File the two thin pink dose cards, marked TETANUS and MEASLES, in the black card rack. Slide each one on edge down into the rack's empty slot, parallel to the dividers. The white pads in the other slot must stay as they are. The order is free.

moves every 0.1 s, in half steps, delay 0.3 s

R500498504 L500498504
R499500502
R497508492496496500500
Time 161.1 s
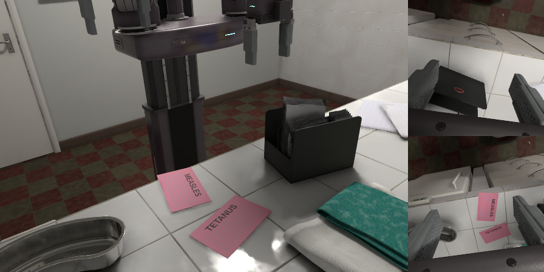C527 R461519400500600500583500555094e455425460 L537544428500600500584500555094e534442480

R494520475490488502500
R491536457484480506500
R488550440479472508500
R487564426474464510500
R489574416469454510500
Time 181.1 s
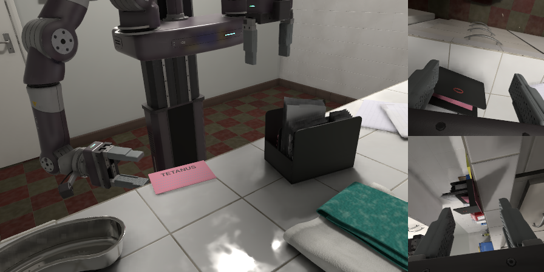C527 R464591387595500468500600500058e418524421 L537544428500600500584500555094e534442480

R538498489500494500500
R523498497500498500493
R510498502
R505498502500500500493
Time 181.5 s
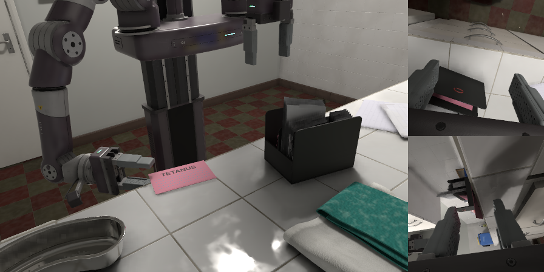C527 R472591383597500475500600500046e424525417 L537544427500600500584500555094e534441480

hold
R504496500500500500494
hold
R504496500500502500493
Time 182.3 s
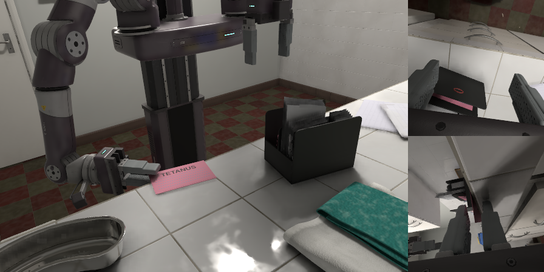C527 R472591383597501475500600501020e425525417 L537544428500600500584499555094e535442480

hold
R504496500498500499497
hold
R504496500
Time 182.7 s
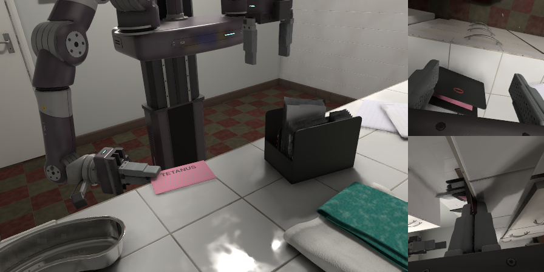C527 R472591384597500475500600501007e425525417 L537544428500600500584500555094e535442480

R504494500
R504488500499500502497
R506478501502500501500
R513454506507502503500
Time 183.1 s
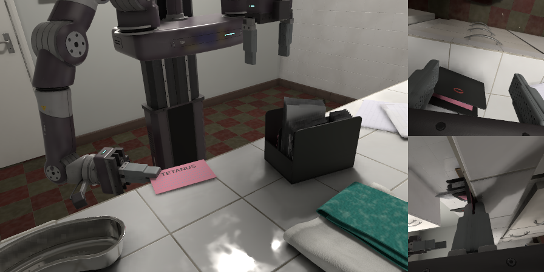C527 R472591384597500476500600501002e425525417 L537544428500600500584500555094e535442480

R520430513517502506504
R531410525528500510500
R539402531536500512500
R547400532544500513500
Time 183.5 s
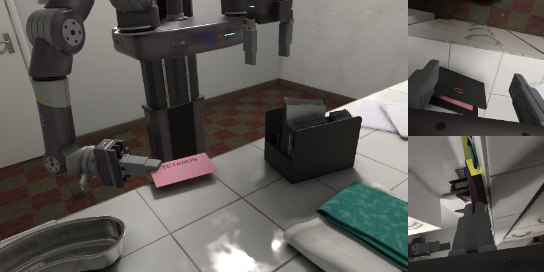C527 R475583384597504474497600507001e425513415 L537544427500600501584499555094e535441480

R553402533550500516500
R561406530555500518500
R569414527559500520500
R578424522560500518500
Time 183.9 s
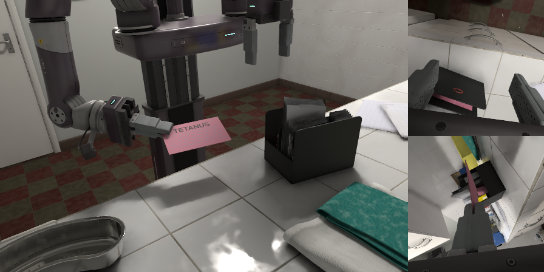C527 R484563389595522477488592537002e433483417 L537544428500600501584499555094e534442480

R587434517559500520500
R595444512559500520500
R601456508557500519500
R605470501555500518500
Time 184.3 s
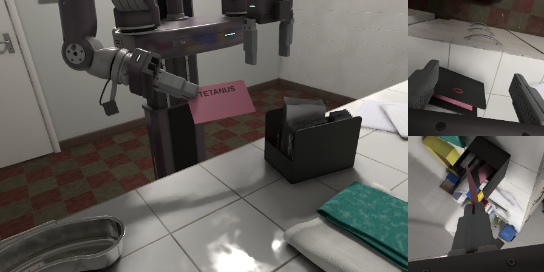C527 R500548393590542489477567571002e449458424 L537544428500600501584499555094e534442480

R607480496555502518500
R607492491553502519500
R602500489549502518500
R578504491538502513500
